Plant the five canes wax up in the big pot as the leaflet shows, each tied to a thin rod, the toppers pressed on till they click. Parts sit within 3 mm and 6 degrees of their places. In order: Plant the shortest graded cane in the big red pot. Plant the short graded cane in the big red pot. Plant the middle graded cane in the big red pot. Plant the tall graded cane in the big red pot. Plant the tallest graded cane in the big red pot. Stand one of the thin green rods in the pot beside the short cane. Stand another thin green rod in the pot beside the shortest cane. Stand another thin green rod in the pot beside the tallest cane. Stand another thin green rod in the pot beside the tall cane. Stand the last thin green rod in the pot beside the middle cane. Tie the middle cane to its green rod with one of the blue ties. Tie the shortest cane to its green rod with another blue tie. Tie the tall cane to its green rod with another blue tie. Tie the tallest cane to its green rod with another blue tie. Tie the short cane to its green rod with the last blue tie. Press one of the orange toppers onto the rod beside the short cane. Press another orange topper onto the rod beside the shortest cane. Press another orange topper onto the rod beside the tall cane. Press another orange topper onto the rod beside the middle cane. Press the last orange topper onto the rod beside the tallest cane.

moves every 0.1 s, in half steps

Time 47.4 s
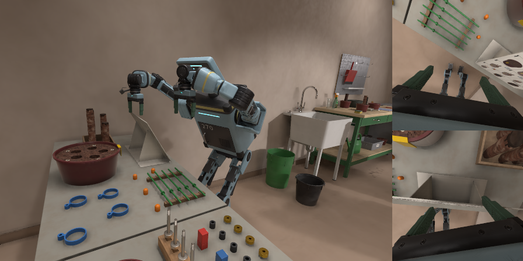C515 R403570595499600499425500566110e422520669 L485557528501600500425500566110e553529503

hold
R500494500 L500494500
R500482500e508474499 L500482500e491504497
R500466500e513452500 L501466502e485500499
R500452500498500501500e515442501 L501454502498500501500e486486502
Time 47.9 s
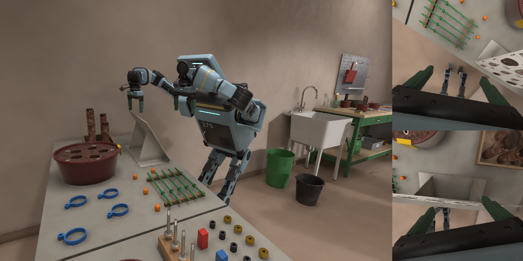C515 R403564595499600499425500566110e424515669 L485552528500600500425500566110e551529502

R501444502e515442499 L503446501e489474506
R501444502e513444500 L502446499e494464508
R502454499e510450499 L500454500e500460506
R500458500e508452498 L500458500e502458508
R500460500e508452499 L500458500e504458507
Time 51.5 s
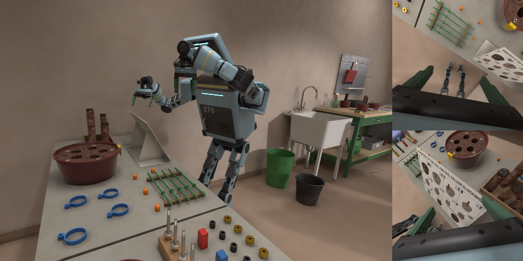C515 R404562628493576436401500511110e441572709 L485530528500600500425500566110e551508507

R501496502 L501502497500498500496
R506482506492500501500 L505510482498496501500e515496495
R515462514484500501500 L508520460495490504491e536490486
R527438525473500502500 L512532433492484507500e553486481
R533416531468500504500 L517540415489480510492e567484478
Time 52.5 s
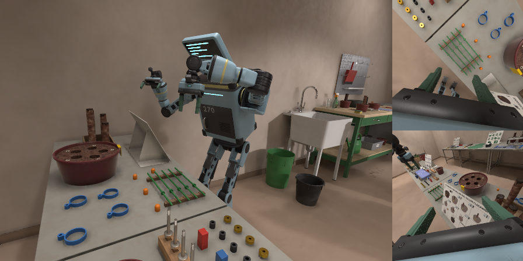C515 R417530642490539408401500511110e444582704 L492549491491598483409499541073e571510498

R516460516484500501500 L518540419487480506497
R509480508 L512530439491486505500
L508520460494490502500
L503508482
L500502494
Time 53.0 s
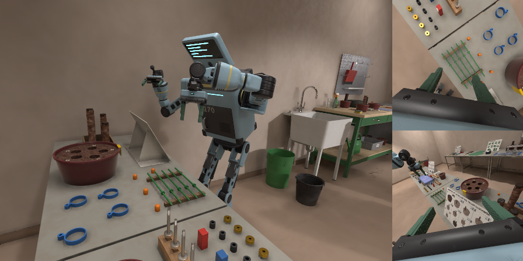C515 R418526643490534407401500511110e443582704 L494555479491597477405499532070e576515496

L500500500
hold
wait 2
B500500498
B501500493
B503501486
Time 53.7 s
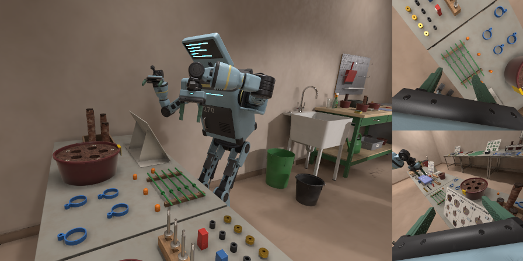C515 R419526645488534407401500512110e444582704 L492555480490597477406499533070e574515496

B505501478
B507501470
B508502463
B509502457
B510502450
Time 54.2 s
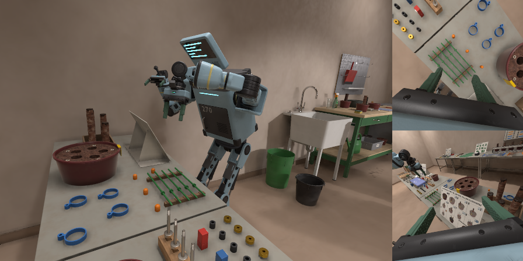C515 R420526658476534409403500525110e452582713 L471555485488597478411499545070e557515491

B511502444
B513502438
B514502433
B515503429
B516503425
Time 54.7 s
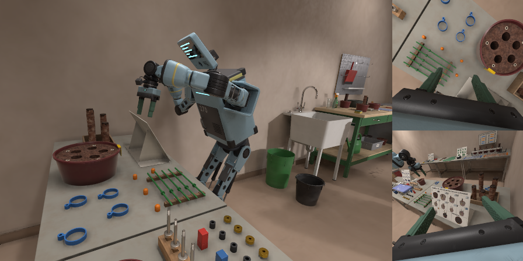C515 R427526683455534417412500548110e471582728 L435555503483597482424499565070e521515487

B517503421
B517502419
B517502417
B518503416
B518503415
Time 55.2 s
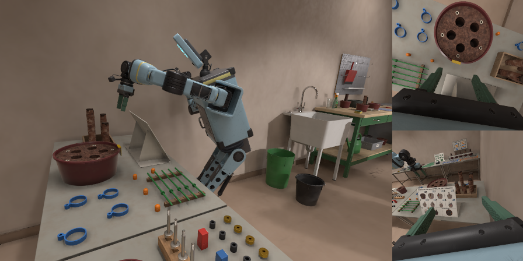C515 R445526711432534435431500572110e499582740 L397555537478597488448499585070e475515496

B518503415
B517503417
B517503418
B517502420
B516502423
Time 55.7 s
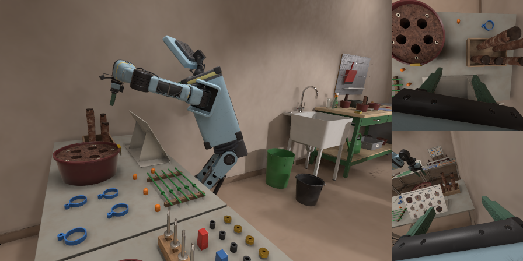C515 R467526730417534457454500589110e531582743 L373555576475597494473499596070e432515518

R498500501 B515502427
B515503430
B514503435
B512502441
B511502446
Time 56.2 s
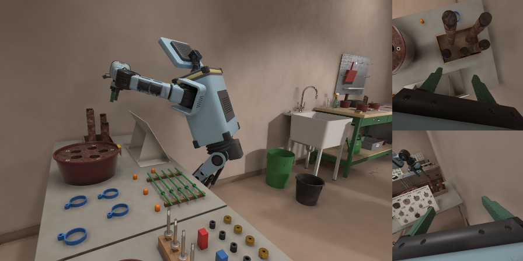C515 R493526743408534481479500598110e557582739 L361555619475597501500499600070e404515545

B510502452
B509502458
B507501466
B505501473
B504501481
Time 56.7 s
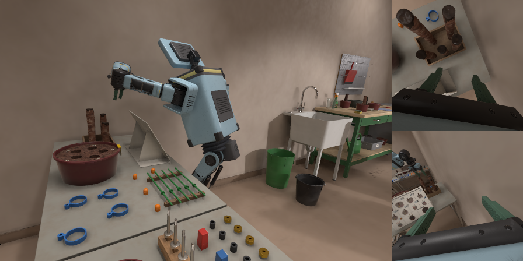C515 R507526746406534493493500600110e571582733 L360555642475597505514499599070e392515564

B503501488
hold
hold
hold
hold
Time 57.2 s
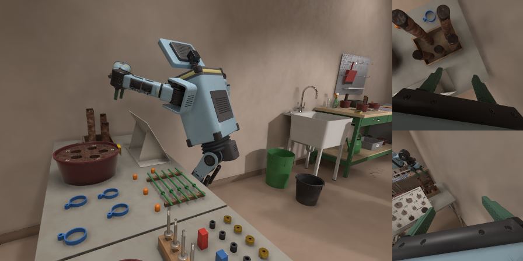C515 R508526746406534494494500600110e572581732 L360555644475597505515499599070e390515566

hold
L497502499
L487510487501498502500
L474518473499494504500
L458532455499490509500
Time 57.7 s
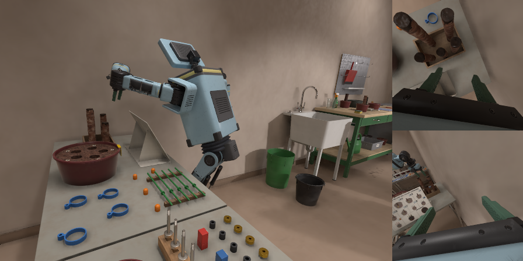C515 R508526746406534494494500600110e572581732 L356557640473596504512499599070e390516564

L444542443500488513500
L437550436500488513500
L442552439499488511500
L457560453499490509500
L471564469500494506500
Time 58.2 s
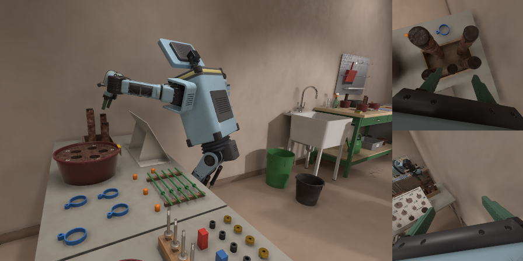C515 R508526746406534494494500600110e572581732 L342572626464593501502500600070e389523553

L487554487
L496538495
L500518500
hold
hold
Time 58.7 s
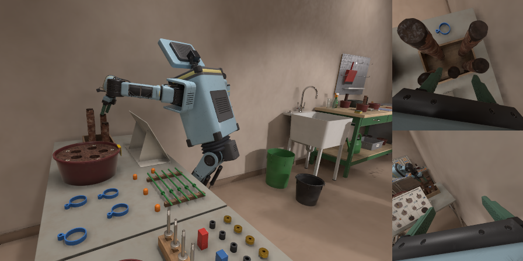C515 R508526746406534494494500600110e572581732 L341579624463593501502500600070e389527552

L499516496
L498534494
L498552494500498500500
L499558496
L499562498e499518503
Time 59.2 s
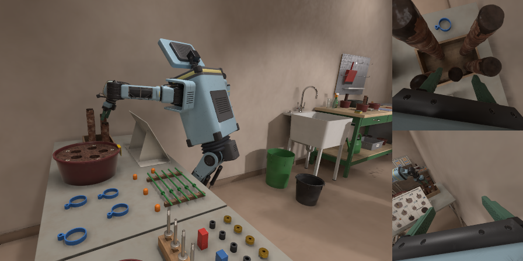C515 R508526746406534494494500600110e572581732 L341590623463593500501500600070e389531551

L500562500
L500562500
L500560500
L500546500
L502532499
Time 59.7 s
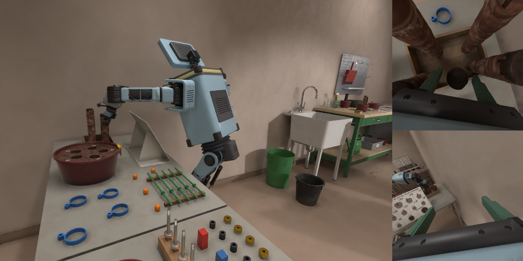C515 R508526746406534494494500600110e572581732 L341604623463593500501500600070e389537552

L500516500
L500506500
hold
L500500500500500500460
L500500500500500500460
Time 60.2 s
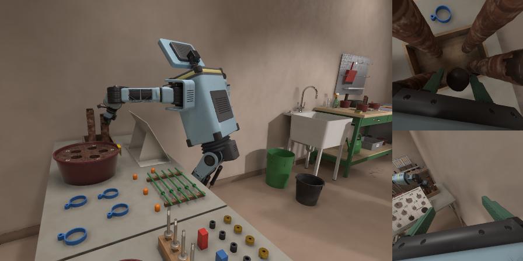C515 R508526746406534494494500600110e572581732 L341606623463593500501500600054e389538553

L500500500500500500460
L500500500500500500460
L500496500500500500490
L500480500500500500490
L500454500500500500490
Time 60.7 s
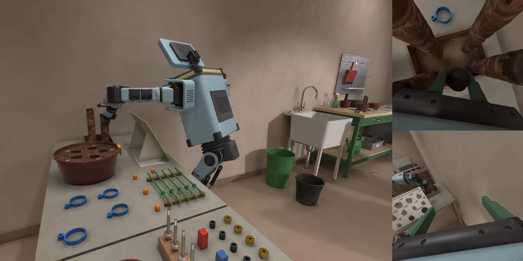C515 R508526746406534494494500600110e572582732 L341605623463593500501500600045e389537552

L501424502
L501404502
L501392502
L500392500
L500392500e504450501
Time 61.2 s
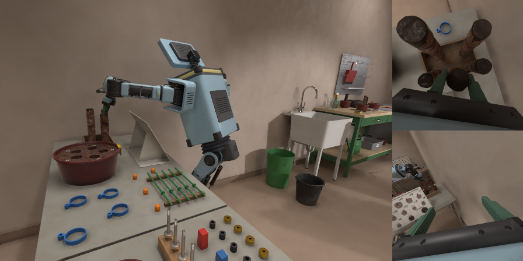C515 R508526746406534494494500600110e572581732 L341578623463593500501500600045e389528551

L500392500
L500400500
L500412500
L500436500
L501458502
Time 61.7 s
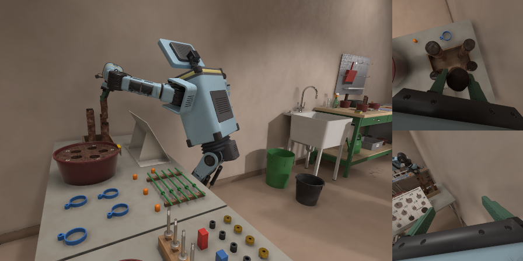C515 R508526746406534494494500600110e572581732 L341555623463593500501500600045e390517552

L500480500
L500492500
hold
hold
L501500477500498500500
L505500450500494500500
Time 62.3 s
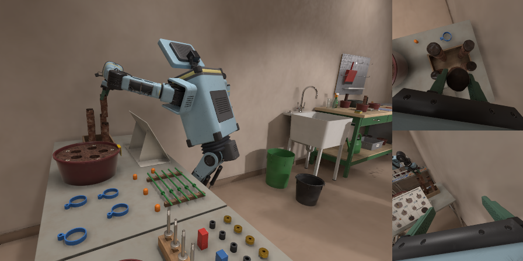C515 R508526746406534494494500600110e572582732 L341554622463593500501500600045e391516551

L508498420500490500500
L509498398500486500500
L512498387500484500500
L514498386499484498500e533512414
L516500388499486498500e538512416
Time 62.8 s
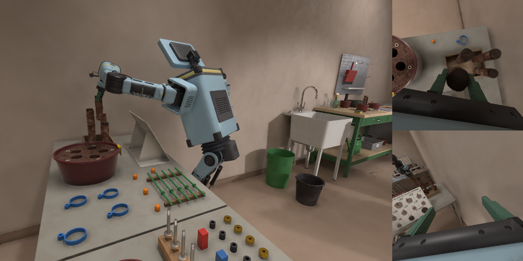C515 R508526746406534494494500600110e572582732 L343554596463593496488500599045e397519530

L519502389500486500500e546516420
L526506391500484500500e548522421
L532506391499484498500e553524424
L537506393500484500500
L544510395500484500500
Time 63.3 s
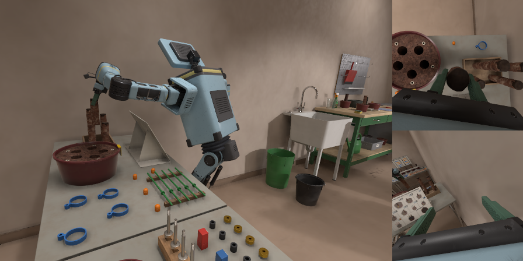C515 R508526746406534494494500600110e572581732 L350555566464593491475500597045e410525509

L550514400499484498500
L555514402499484498500
L562518406500484500500
L565518408500484500500
L567518409500484500500e587544457
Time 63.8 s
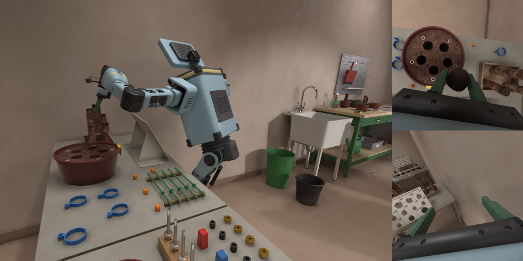C515 R508526746406534494494500600110e572582732 L365559540466593486461500592045e430536492

L566520411499486498500e588546461
L557532423499488498500e586532468
L545540439499490498500e580512474
L526540464500494500500e560494485
L510534486
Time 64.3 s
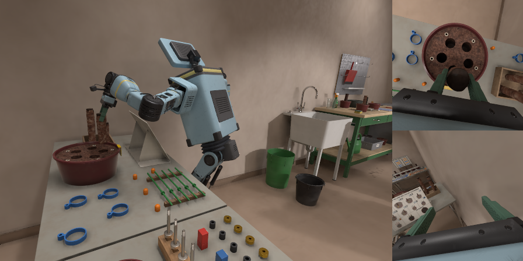C515 R508526746406534494494500600110e572581732 L378568522468593483452500588045e452542484

L502520499
L500506500500498500500
hold
hold
L499506498
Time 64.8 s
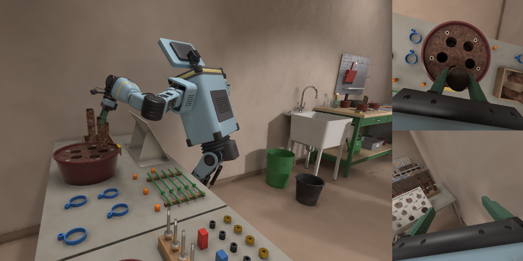C515 R508526746406534494494500600110e572581732 L378571521468593482451500587045e453541484

L497516497500502500500
L496518495
L498518494
L499522498
L500528500
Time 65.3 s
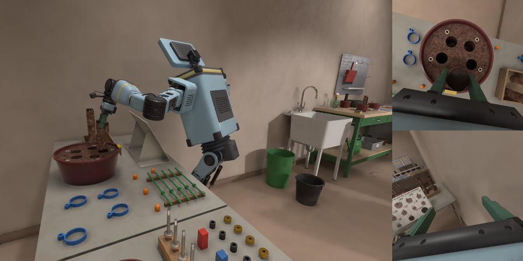C515 R508526746406534494494500600110e572581732 L377575520468593483452500588045e455541484

L500530500
L500526500
L501516502
hold
hold
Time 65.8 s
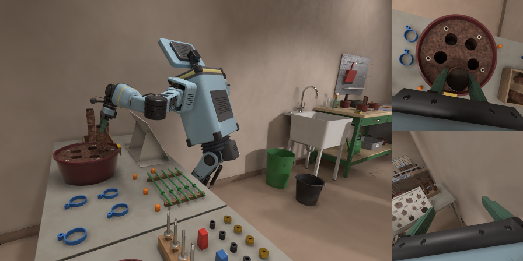C515 R508526746406534494494500600110e572581732 L377582520468593483452500588045e456541483

hold
L500516500e504508499
L500536500e503510501
L499554498
L500560500
